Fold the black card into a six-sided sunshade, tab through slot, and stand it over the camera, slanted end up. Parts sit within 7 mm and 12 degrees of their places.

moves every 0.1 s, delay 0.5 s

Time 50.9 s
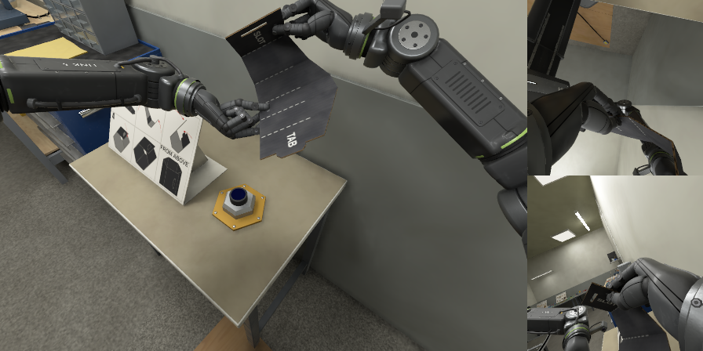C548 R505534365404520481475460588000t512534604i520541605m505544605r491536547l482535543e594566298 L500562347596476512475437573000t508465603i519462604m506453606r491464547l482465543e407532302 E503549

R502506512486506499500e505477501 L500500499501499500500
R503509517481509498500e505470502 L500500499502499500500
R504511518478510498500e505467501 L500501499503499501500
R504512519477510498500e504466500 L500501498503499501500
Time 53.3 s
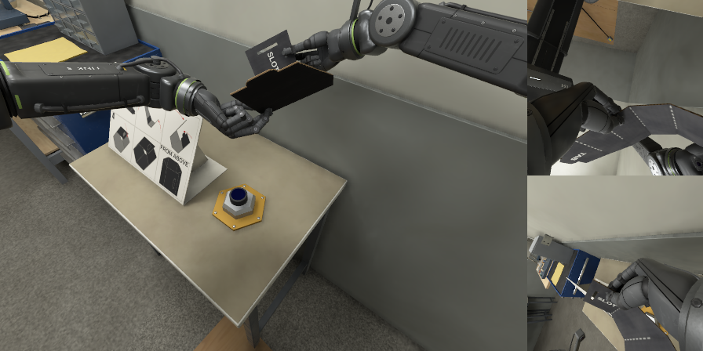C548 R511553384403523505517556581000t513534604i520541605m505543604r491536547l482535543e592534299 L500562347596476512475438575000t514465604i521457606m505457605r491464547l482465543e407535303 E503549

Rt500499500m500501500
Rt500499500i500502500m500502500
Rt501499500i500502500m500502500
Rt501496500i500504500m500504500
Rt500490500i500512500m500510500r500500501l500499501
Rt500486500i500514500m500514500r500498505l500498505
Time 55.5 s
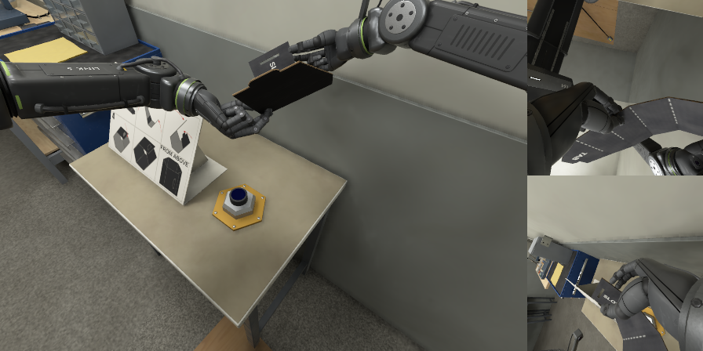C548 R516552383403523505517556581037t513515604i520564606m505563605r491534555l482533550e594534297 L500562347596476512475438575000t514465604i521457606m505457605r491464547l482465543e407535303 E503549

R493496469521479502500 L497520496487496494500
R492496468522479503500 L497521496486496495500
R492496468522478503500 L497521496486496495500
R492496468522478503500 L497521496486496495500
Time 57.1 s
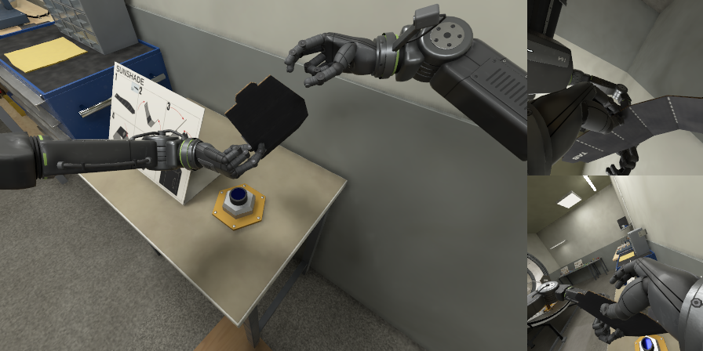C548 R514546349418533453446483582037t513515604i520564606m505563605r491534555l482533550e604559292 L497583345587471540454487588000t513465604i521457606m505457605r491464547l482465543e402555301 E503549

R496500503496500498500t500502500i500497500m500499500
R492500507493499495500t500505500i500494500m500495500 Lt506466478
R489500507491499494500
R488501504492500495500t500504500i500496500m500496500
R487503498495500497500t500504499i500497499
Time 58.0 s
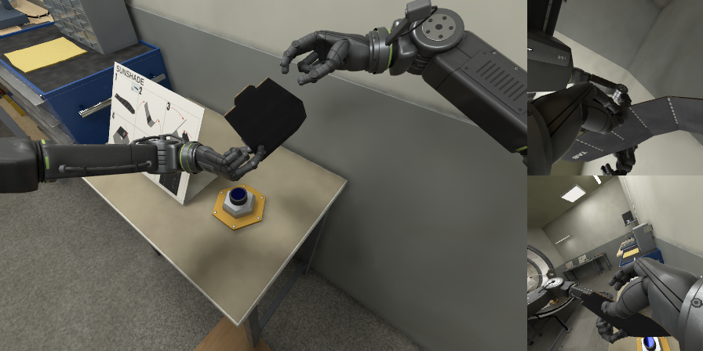C548 R511545349422534448442488580028t513519604i520559606m505559605r491534555l482533550e601558294 L497583345586471541454489588000t513465604i521458606m505457605r491464547l482465543e402556301 E503549

R485507489m500502501e498496502
R490505492e498496502
hold
R498501497
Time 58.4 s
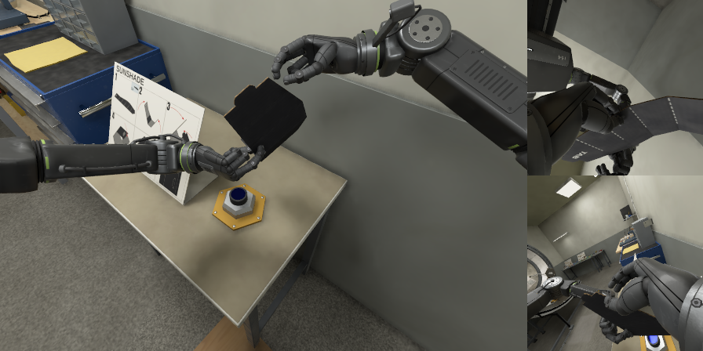C548 R507547347422534447441492581016t513526603i520554605m505556604r492534555l482533550e599557296 L497583345586471541454489588000t513465604i521458606m505457605r491464547l482465543e402556301 E503549

hold
hold
hold
Rt500507500i500495500m500495500
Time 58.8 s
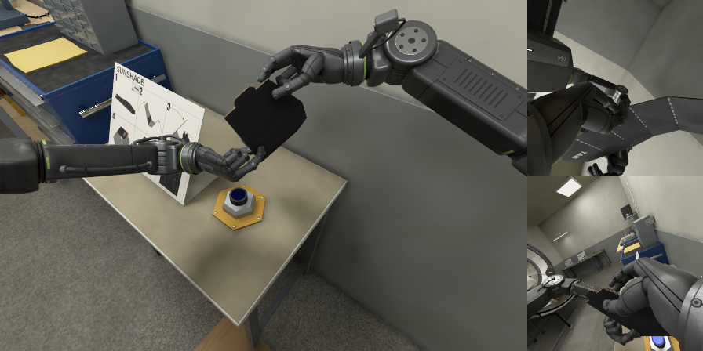C548 R502549345422534447441492581023t512521605i520557605m505557605r492534555l482533550e599557296 L497584345586471541454489588000t513465604i521458606m505457605r491464547l482465543e402557301 E503549

hold
Rt500507500i500495500m500495500
Rt500506500i500495500m500495500
Rt500506500i500495500m500495500
Rt500506500i500494500m500495500
Rt500506500i500494500m500495500
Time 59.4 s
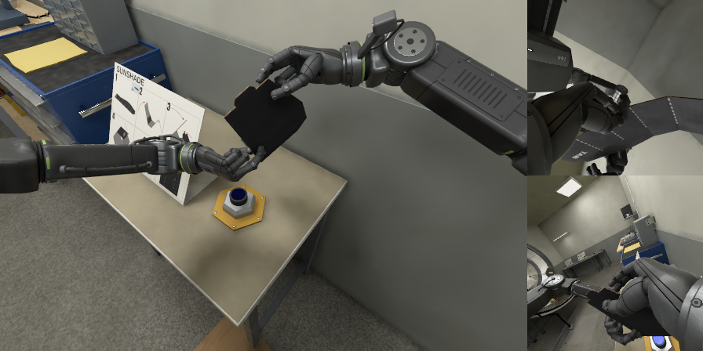C548 R502549344422534447441492581022t512522605i520556605m505556605r492534555l482533550e599557296 L497584345586471541454489588000t513465604i521458606m505457605r491464547l482465543e402557301 E503549

Ri500494500m500495500
Rt501508497i499496498m500497498
Rt503522490i498490495m499491495r500500498l501500498
Rt505534480i496485492m499486491 Lt506467479i493520489
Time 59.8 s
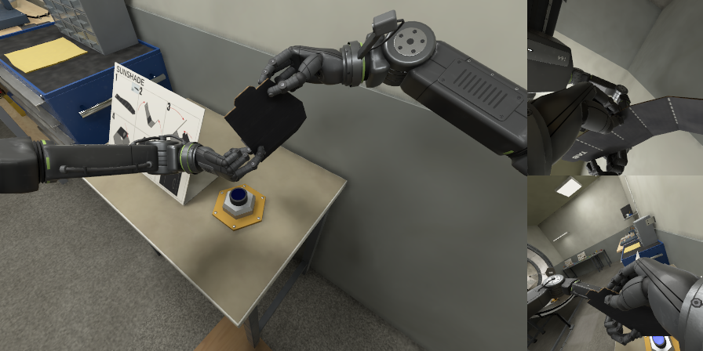C548 R502549344422534447441492581006t512530605i520550606m505549606r492534555l482533550e599557296 L497584345586471541454489588000t513465604i521458606m505457605r491464547l482465543e402557301 E503549

Rt506536477i496482491m499484490r500500497
Rm499483489l501500498
Ri494482490r500500498
R500501498i496481490r500500498l500500498
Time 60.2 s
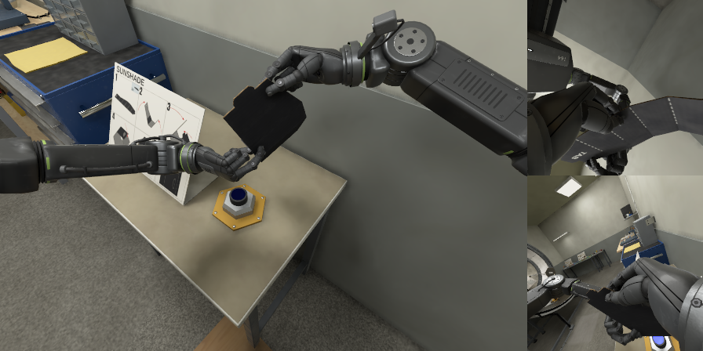C548 R502549344422534447441492581000t512534606i520545606m505545606r492534555l482533550e599557296 L497584345586471541454489588000t513465604i521458606m505457605r491464547l482465543e402557301 E503549

R500501498499501499500i496481490r500500498l500500498 L500501499501499501500
R501501497497502498500 L500501499504498503500
R502502496493505495500r500500498l500500498 L500500499509496506500
R504502494490508493500 L500500498513494508500e492486495
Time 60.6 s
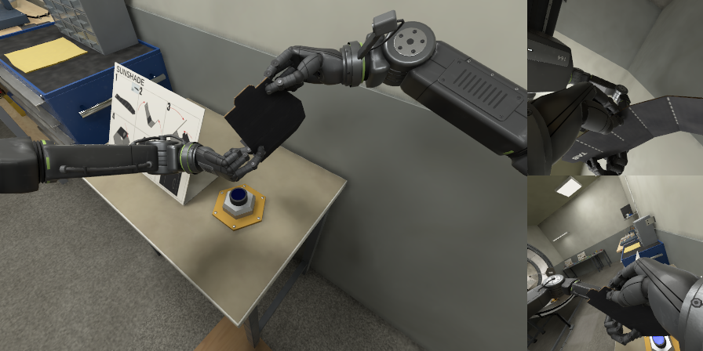C548 R502549344422534447441492581000t513537604i520545605m505545605r492534553l483533548e599557296 L497584345586471541454489588000t512465604i520458606m505457605r491464547l482465543e402557301 E503549

R505503493487510491500 L500500498517492511500
R505504493485511490500r500501498l500501499 L500500498519491512500
R505505493483512489500 L499500499520491512500
R505507493482512489500 L499500499521491512500
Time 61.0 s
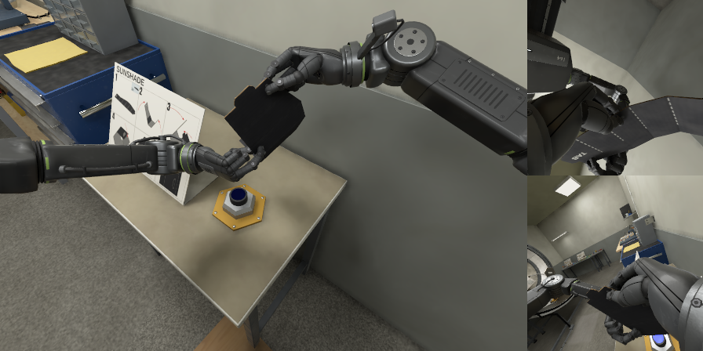C548 R502549344422534447442493581000t513537604i520545605m506545605r492534551l482533546e600557295 L497584345586471542453487587000t512465604i520458606m505457605r491464547l482465543e402556301 E503549

R506508494482512489500 L499500499521491513500
R506509495482512489500e503471494 L500500499521490513500
R506510495482512489500e501472495 L500500499520490513500
R506510496483512490500e500476496 L500500499519491512500
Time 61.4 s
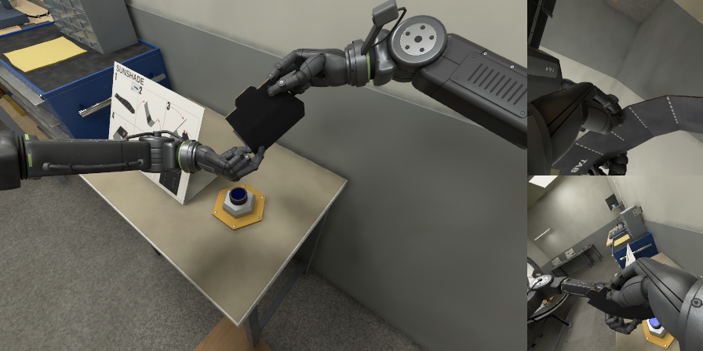C548 R503549343420534450450508586000t513537604i520544605m506545605r492534549l482533544e603551293 L497583345586473544449469580000t512465604i520457606m505457605r491464547l482465543e399552299 E503549

R504509497485510491500 L500500499517492510500
R500506502486509492500 L500500499516493509500
R494502509486509492500 L500500499515492509500
R489500516484510491500 L500500499516492509500
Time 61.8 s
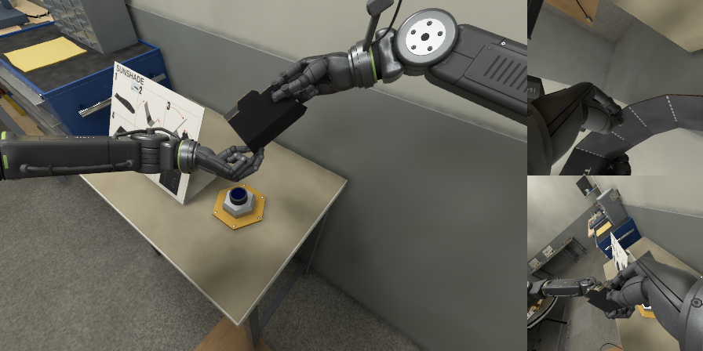C548 R505551341418534454464531588000t513536604i520544605m506545605r492535548l482534543e605543291 L496584345585475547447445565000t513465604i520457606m505457605r491464547l482465543e395549296 E503549

R486501522482510489500 L500500498517491509500
R486503524482510489500 L500500498517491509500
R488507524483510490500 L501500498515491509500t504467479i493522488m499513491
R491507519488508493500 L501500498512493507500
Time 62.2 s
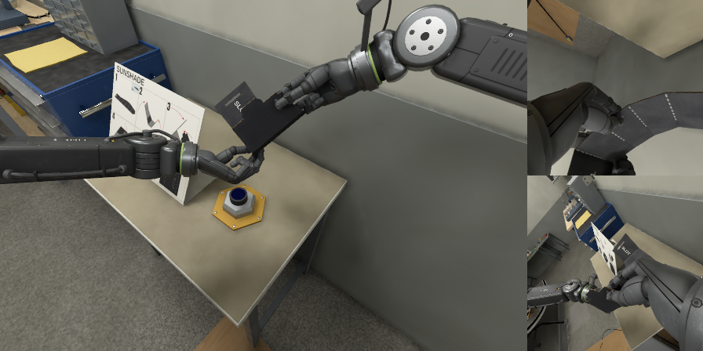C548 R506554341416535458477548585000t513536604i520544605m506545605r492535548l482534543e605537290 L496584345583475550450429549000t513465604i520457606m505457605r491464547l482465543e393548294 E503549

R494506511493505496500r500501499l500501500 L502500498508496505500
R498503503499501500500
R500499496506497504500
R502497491512494507500 L502500499500500500500t503467480
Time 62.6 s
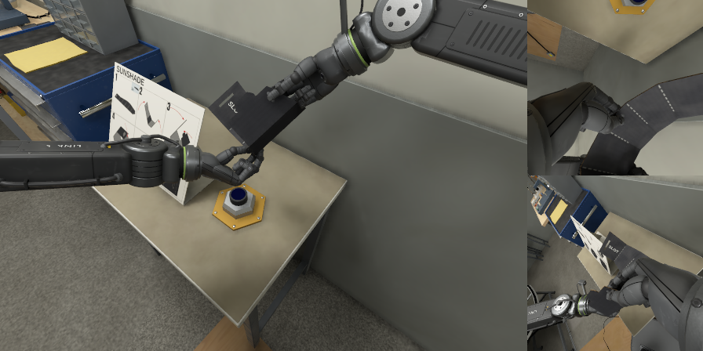C548 R503555348416537460494566575000t513536604i520545605m506545605r492535548l482534543e597531295 L496584345581474553454416528000t514465604i520456606m505458605r491464547l482465543e391549292 E503549

R504496487516491510500
R505496485519490511500e522513489 L501500499499501499500
R505495484520489512500e522514488
R506496483521488512500 L501501499499501499500
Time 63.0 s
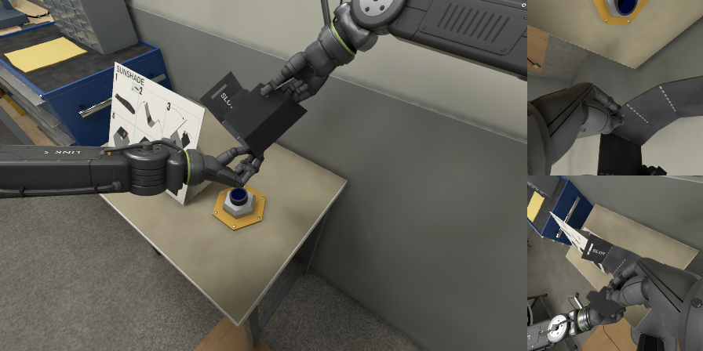C548 R501556353416538462503574567000t513537604i520545605m506545605r492536547l481534543e591529298 L496584345579474556459410517000t514465604i521456606m505458605r491464547l482465543e391549291 E503549

R506497483521488513500 L501501499499501499500
R507498483521488513500
R508499483520488513500 L501501499499501499500
R508500483520488513500
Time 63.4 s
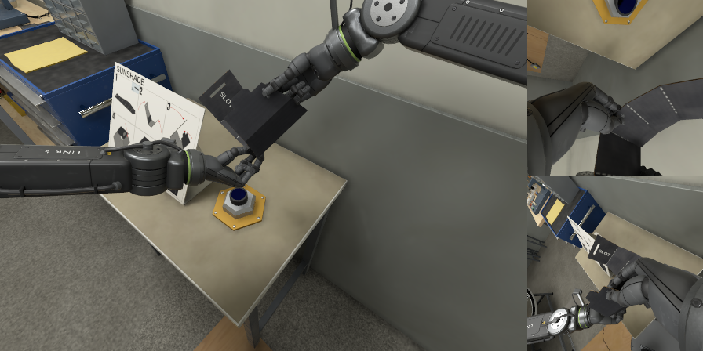C548 R502555350416537460492563577000t513537604i520545605m506545605r492536547l481534543e596532296 L496584345579474556459411517000t513465604i521457606m505458605r491464547l482465543e391549291 E503549

R509501484520488513500 L501501498499501499500
R509502485519489512500
R508502486518490511500
R506503489514493508500
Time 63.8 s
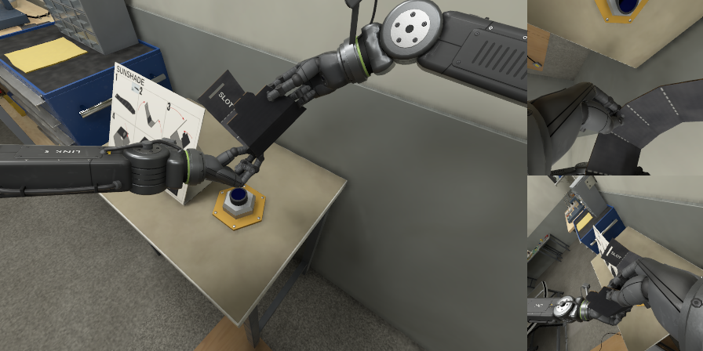C548 R503553345417536458475543587000t513537604i520545605m506545605r492536547l481534543e603539292 L496584345579474556458411518000t513466604i521457606m505458605r491464547l482465543e391549291 E503549

R503502493508495506500
hold
hold
hold
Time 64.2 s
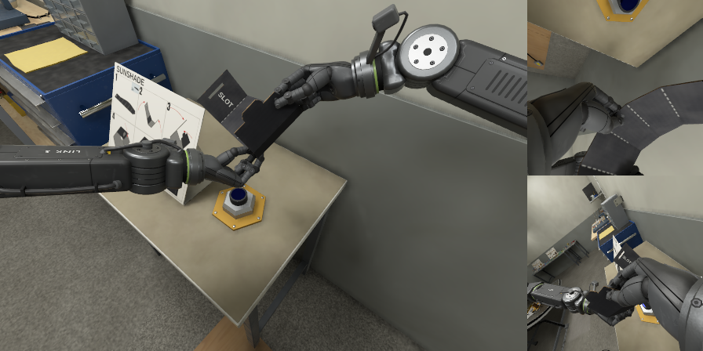C548 R506553340418535455459519589000t513537604i520545605m506545605r492536547l481534543e608548289 L496584345579474555457412520000t513466604i521457606m505458605r491464547l482465543e391549291 E503549

L500500499
hold
R500501498500500500500
hold
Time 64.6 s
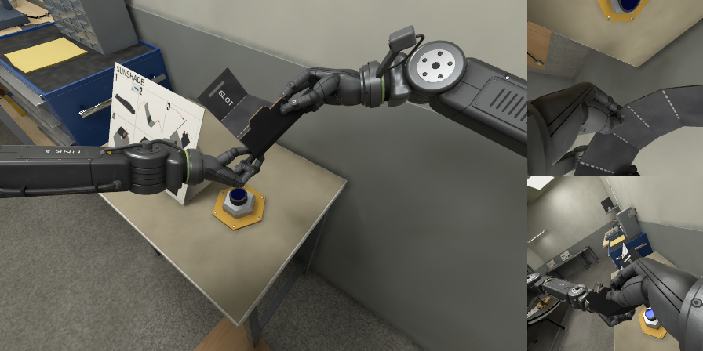C548 R508554338418534454453505588000t513537604i520545605m506546605r492536547l481534543e609554287 L496584345579474555457412520000t513465604i521457606m505457605r491464547l482465543e391550291 E503549

hold
Lt503467480i493521489m499514491
Lt501482492i496511495m499508496
Lt501500500i500501500m500501500
Lt501501500i501499500m500499500
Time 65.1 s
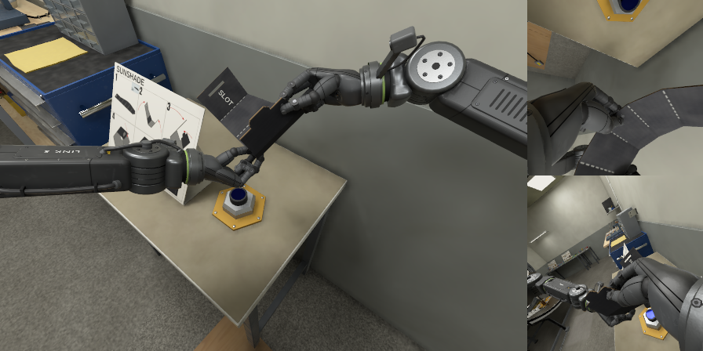C548 R508554338418534454453505588000t513537604i520545605m506546605r492536547l481534543e609554287 L496584345579474555457412520000t513465604i521457606m505457605r491464547l482465543e391549291 E503549

Lt501501500i501499500m501499500
Rt506533479m498482489r500501500l500501500 Lt500501499i500496500m500498499
Lt500502500i500496500m500497500
Lt500508500i500490498m500491500r500502502l500500502
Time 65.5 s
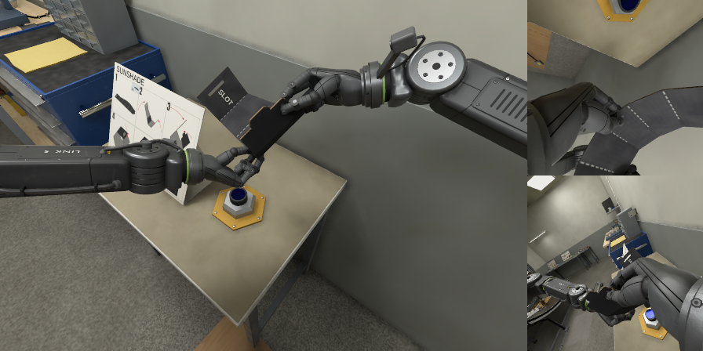C548 R508554338418534454453505588000t513537604i520545605m506546605r492536547l481534543e609554287 L496584345579474555457412520000t512466604i520457606m504457605r491464547l482465543e391549291 E503549

Lt500515500i501482497m500486500r500501503l500501502
Lt500516500i500481497m501484500r500502506l500502505
Lt500510500i499487500l500501503
L500501499t500504500i499496501r500500503
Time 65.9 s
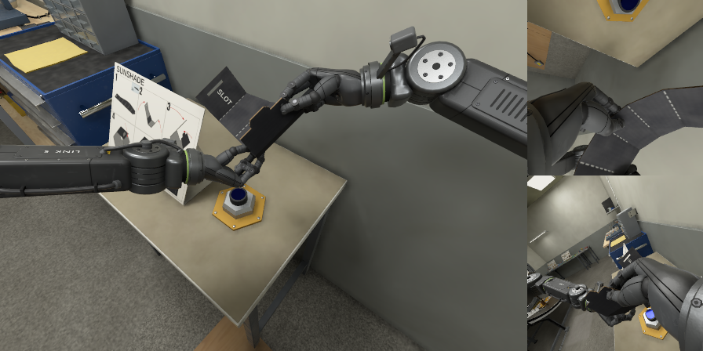C548 R508554338418534454453505588000t513537604i520545605m505546605r492536547l481535543e609554287 L496584345579474555457412520001t513469604i521455606m505455605r491464547l482465543e391549291 E503549

Lr500500502l501500501
Lr500500502l501500501
L498502498l501500501
L495503495l500500501
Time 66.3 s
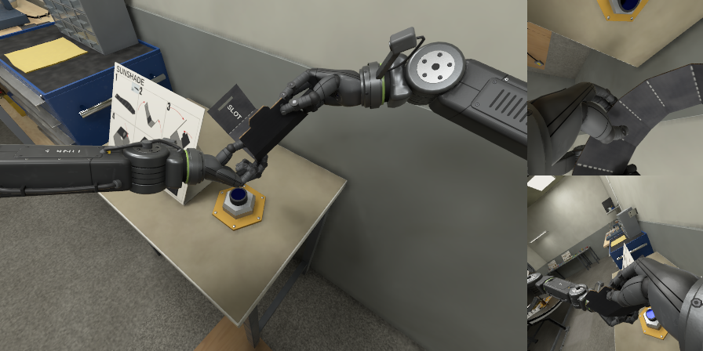C548 R508554338418534454453505588000t512537604i520545605m505545605r492537547l481535543e609554287 L496584345579474555457412520032t513484604i521438604m505440605r491466552l482467546e391549291 E503549

L489504491l500500501
L483506488499499500500l500500501
R500502498501499500500 L477506488498497500500l500500501
R500503497502497499500 L474506491496492500500
R501506497504496498500 L472503497493485500500
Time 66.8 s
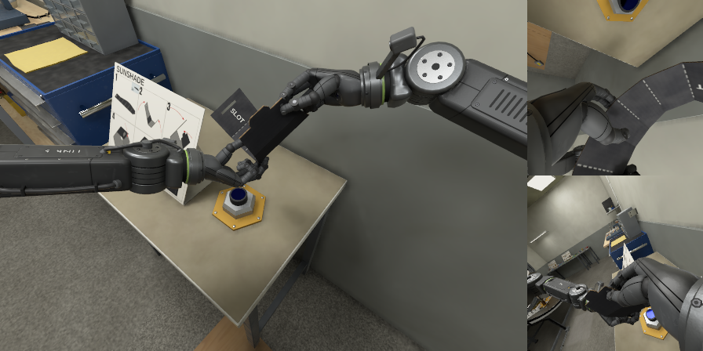C548 R508554338418534454453505588000t512537604i520545605m505545605r492537547l481535543e609554287 L496584345579474555457412520037t513486604i520436605m506436605r491466555l482467548e391549291 E503549

R503508496505495498500 L472500505489478501500
R504510496507493497500 L473498512487472501500
R505511495507492497500 L475496517485469501500e499488497
R504512495508492497500 L475495519484467501500e503488502
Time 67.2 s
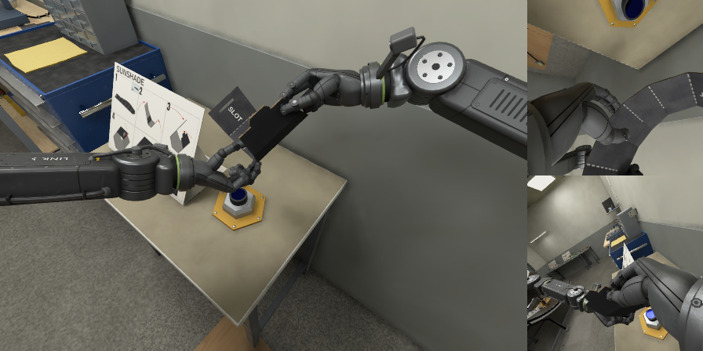C548 R508554338418534454452505588000t512537604i520545605m505545605r492537547l481535543e609554287 L491585342579474556457412520037t513486604i520436605m506436605r491466555l482467549e387550287 E503549

R504513495509491496500 L473495518483467501500
R505515494510490496500 L470496516481467501500
R506517493512488495500 L464496511479469500500
R507520491514485494500e496502504 L458497505477470499500
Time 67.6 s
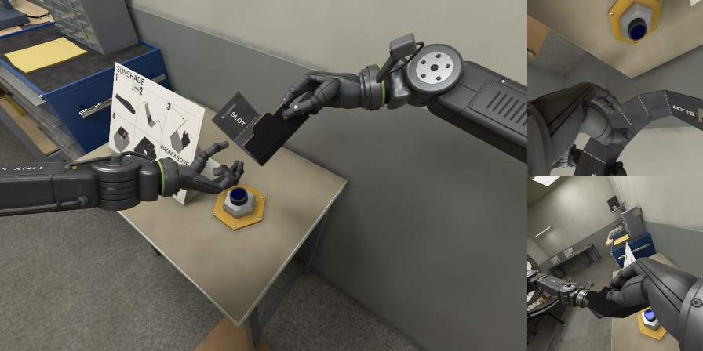C548 R509556337421538451448502585000t512537604i520545605m505545605r492537547l481535543e609556287 L482586344565481573453414520037t513486604i520436605m506436605r491466555l482467550e383548281 E503549

R508523490515483493500 L452499499475472498500
R509525489517482492500 L449500495474473496500
R509526488518481492500 L450500495473474495500
R509528488519481492500 L455500496472475495500
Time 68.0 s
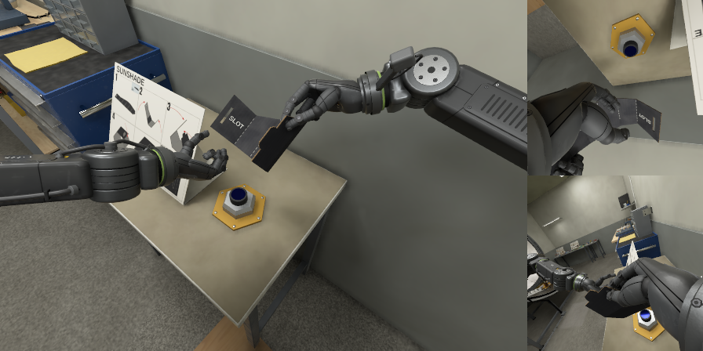C548 R510560336427544448441497581000t512537604i520545605m505545605r492537547l481535543e608558288 L474585350539495592448416517037t513486604i520436605m506436605r491466555l482467550e383545281 E503549

R510530488520479491500 L466499498471476494500
R511532487521478490500 L481498501470478493500
R512533486523476489500 L497496504469479492500
R513535484524475489500 L510495507469480491500e525477532
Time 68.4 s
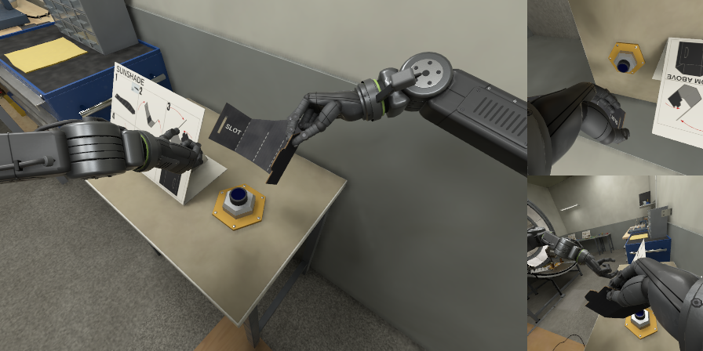C548 R513567333441559445427489567000t512537604i520545605m505545605r492537547l481535543e607559288 L457585352505522597440423520037t513486604i520436605m506436605r491466555l482467550e381540277 E503549

R513536484524475489500 L519496508469482490500e530478536
R513535484523475490500 L524496507469483490500
R511532485521477491500 L529499502468485490500
R510528487518480492500 L533501496467487490500
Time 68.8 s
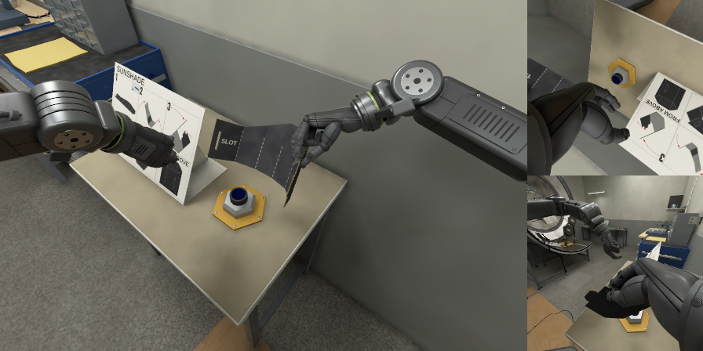C548 R517577329459575449413484546000t512537604i520545605m505545605r492537547l481535543e606562289 L444585351483551584429434525037t513486604i520436605m506436605r491466555l482467550e381537275 E503549

R508523489515484493500 L539504490466490490500
R507519490513487494500 L544507484465493491500
R506516492511489495500e502496499 L547509480465495491500e538509533
R505514492509490496500 L547511478465496491500e537514531
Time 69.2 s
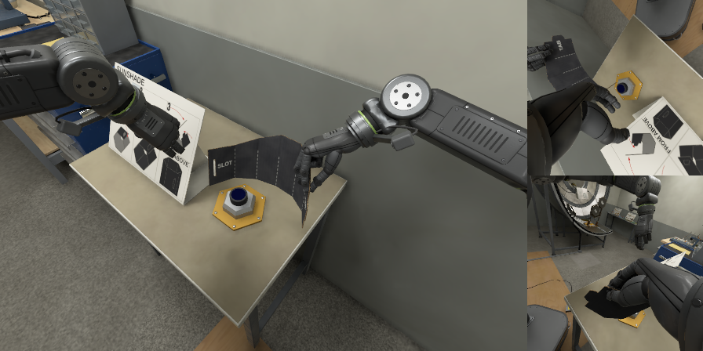C548 R521589325481591463402486516000t512537604i520545605m505545605r492537547l481535543e606563289 L447585352474578556417452529037t513486604i520436605m506436605r491466555l482467550e389531285 E503549

R504512494508492496500 L543510480468496491500e534514526
R503510494507493497500 L536509483473497493500
R502508496 L526507487481498495500
R501505497503497499500 L515505491489499497500
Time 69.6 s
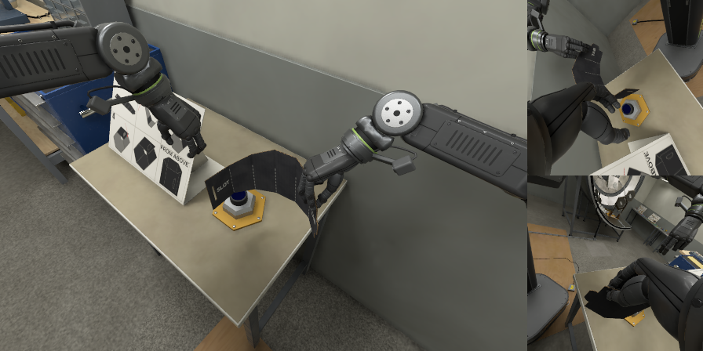C548 R524597322493597476400492497000t512537604i520545605m505545605r492537547l481535543e607564288 L457586350478594525410470531037t513486604i520436605m506436605r491466555l482467550e399531296 E503549

L507503495
R500501498
hold
hold
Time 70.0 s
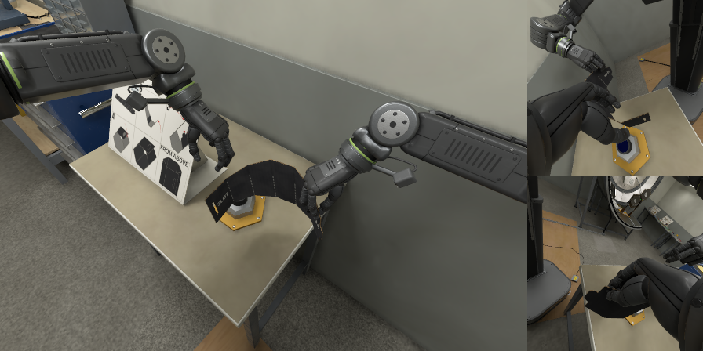C548 R526601320500599487401498485000t512537604i520545605m505545605r492537547l481535543e607563287 L473590342488598484406494534037t513486604i520436605m506436605r491466555l482467550e409535305 E503549

L498507498501504497500
L496513498501508494500
L494520497502511491500
L493524497502513490500
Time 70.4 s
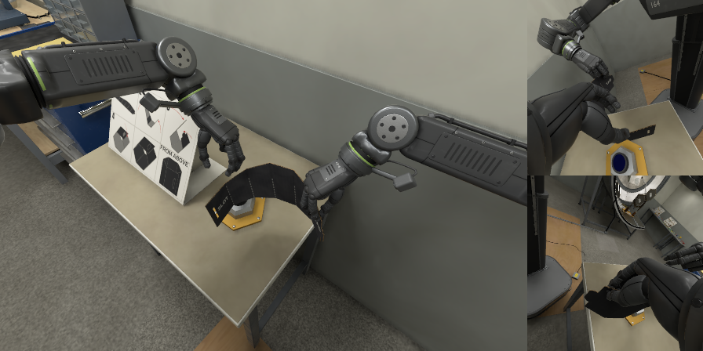C548 R527602320502599489402500482000t512537604i520545605m505545605r492537547l481535543e607564287 L477590340490596474406499534037t513486604i520436605m506436605r491466555l482467550e412537307 E503549

L494524496502511491500
L496522495502508494500
Rt505533480i495480490 L498520495501505496500
L499519495e501507501
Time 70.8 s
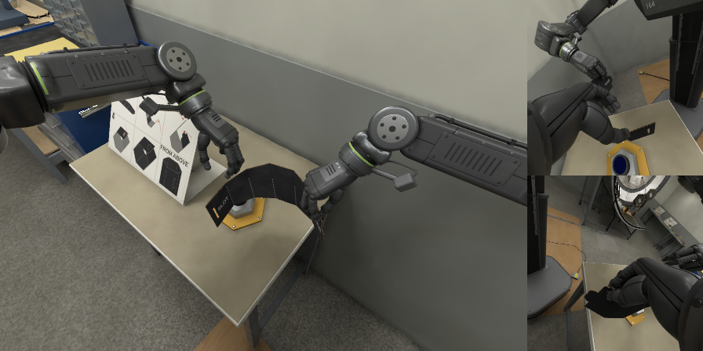C548 R527602320502599489402500482000t512537604i520545605m505545605r492537547l481535543e607564287 L477593340493597475408503538037t513486604i520436605m506436605r491466555l482467550e412539307 E503549

L499520495e502504501
L499521494e501505501
L500521494
L500518495
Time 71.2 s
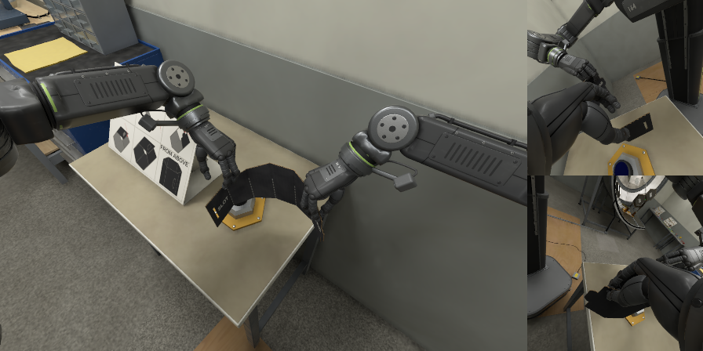C548 R527602320502599489402500482000t512537604i520545605m505545605r492537547l481535543e608564287 L475599339499597477413510548037t513486604i520436605m506436605r491466555l482467550e411545307 E503549

L500513496
hold
hold
hold
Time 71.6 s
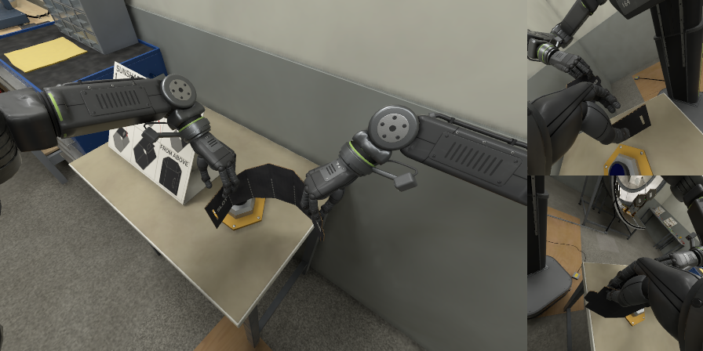C548 R527602320502599489402500482000t512537604i520544606m505545605r492537547l481535543e608564287 L475606338500598478414511550037t513486604i520436605m506436605r491466555l482467550e411548307 E503549

hold
L499501498501499500500t500495500i500504500m500505500
L499501497
L499501495501498500500i500504500m500505500
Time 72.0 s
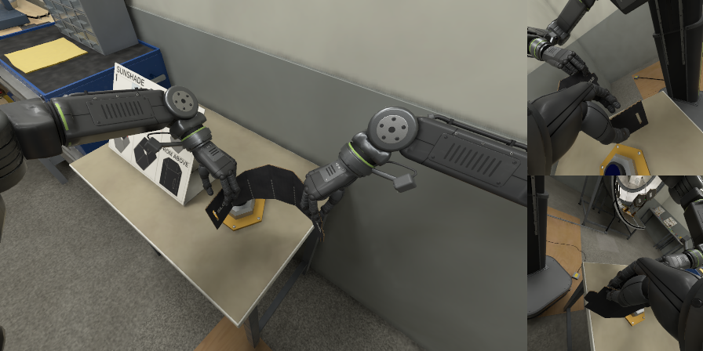C548 R527603320502599489402500482000t512537604i520544606m505545605r492537547l481535543e608564287 L475610337500598478414511550037t513486604i520436605m506436605r491466555l482467550e411550307 E503549

L499500495t500496500i500504500m500505500
L499500495500498500500i500504500m500505500
Lt500497500i500504500m500505500
L499501497500499500500t500496500i500504500m500505500
Li500504500m500505500
L500501499t500496500i500504500m500505500
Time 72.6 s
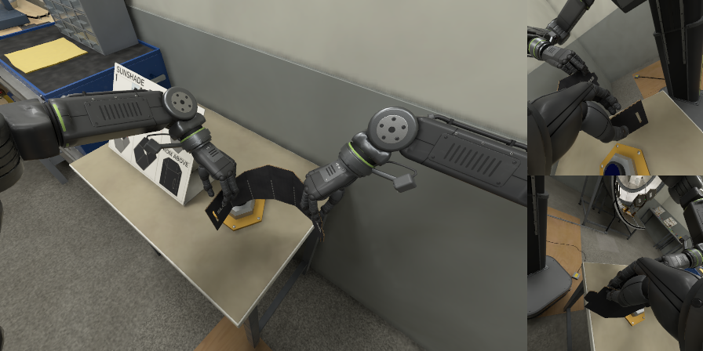C548 R527603320502599489402500482000t512537604i520544606m505545605r492537547l481535543e608564287 L475611336500598479414511549028t513481604i520440605m506441605r491466555l482467550e410550306 E503549

Lt500496500i500504500m500505500
Lt500496500i500504500m500505500
Lt499496500i500504500m500506500
Lt499496500i500504500m500505500
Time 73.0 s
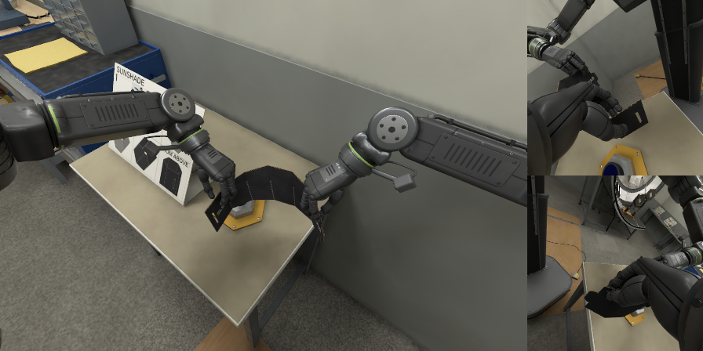C548 R527603320502599489402500482000t512537604i520544606m505545605r492537547l481535543e608564287 L475610335500598479413511548019t513478604i520445605m506447605r491466555l482467550e409550306 E503549

Rt506533480i494480488 Lt500496500i500505500
Lt500495500i500505500
Lt501500500i500505500
Lt501487495i498505497m499508495r500500499
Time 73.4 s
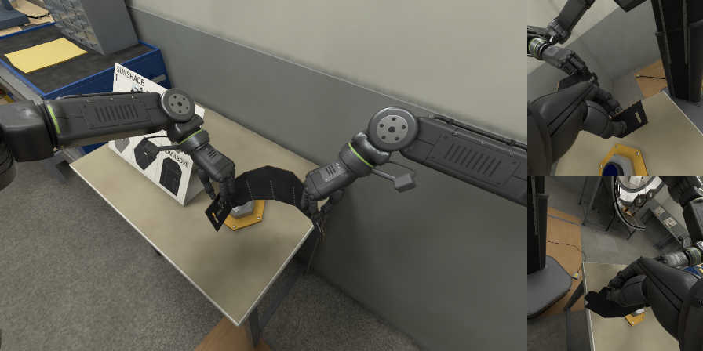C548 R527603320502599489402500482000t512537604i520544606m505545605r492537547l481535543e608564287 L475610335500598479413511548009t513473604i520450605m506453606r491466555l482467550e409550306 E503549

Lt503474487i497510494m498515491r500500497l501500498
Lt505465479i496514491m497518488
Lt505467480
Lm498518488r500500498l501500498
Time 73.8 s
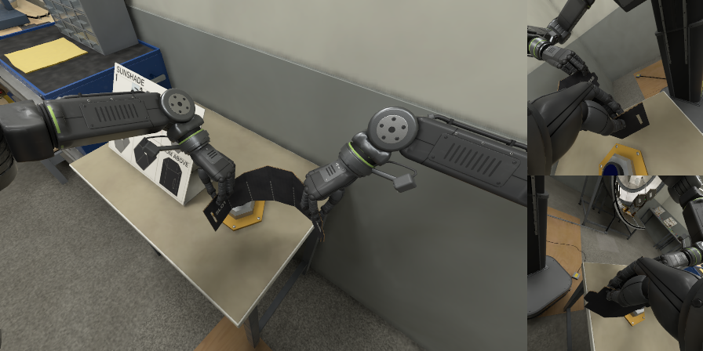C548 R527603320502599489402500482000t512536604i520544605m505545605r492537547l481535543e608564287 L475611335500598479413511548001t513469605i520455605m506457606r491466555l482467550e409550306 E503549

R498501500500502500500 L499501499500499500500r500500498
R494502503500506500500 L499501500500495501500r500500498l500500498
R488503506501512501500 L498501502499490501500
R481505510502518502500 L497501504499485502500t504468481m498518488r500500498l500500498
